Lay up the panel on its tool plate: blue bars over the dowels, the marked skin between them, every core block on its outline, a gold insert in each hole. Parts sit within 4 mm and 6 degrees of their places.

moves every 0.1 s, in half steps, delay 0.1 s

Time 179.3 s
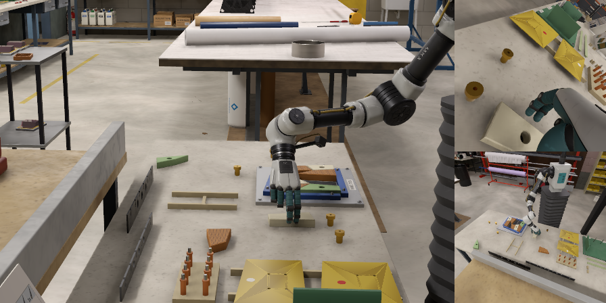C516 R542670699501600500504500400062t515508624i524585625m506585625r490540566l479539559e613604740

R502496499500500503500
R502496499t500507500i500494500m500495500
hold
R502498499i500494500m500495500
R502498499t500504500i500495500m500495500
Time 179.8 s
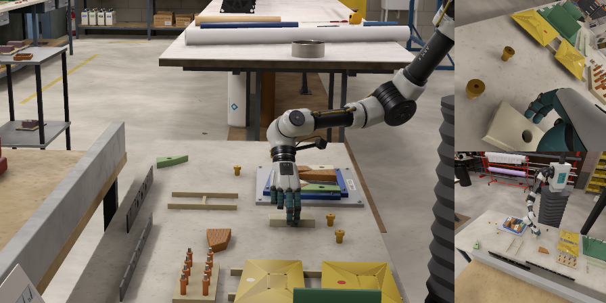C516 R542670699500600500504500400051t515514624i524579625m506580625r490540566l479539559e613604739

Rt500504500i500495500m500495500
Ri500495500m500495500
Rt500499500i500501500m500495500
Rm500495500
Rt500502500i499499500m500501500
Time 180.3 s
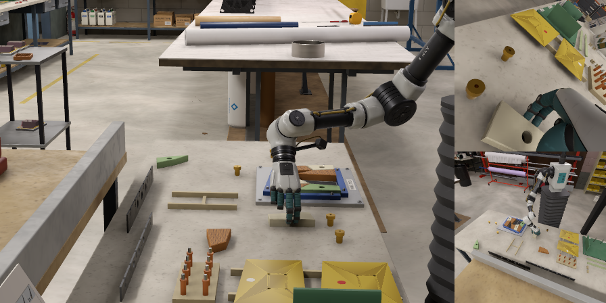C516 R542671699500600500504500400046t515514624i524577625m506574625r490540566l479539559e613604739

Rr500500499l500500499
hold
Ri500499500m500499500
Rr500500499
hold
R502486499
R502468499500502500500
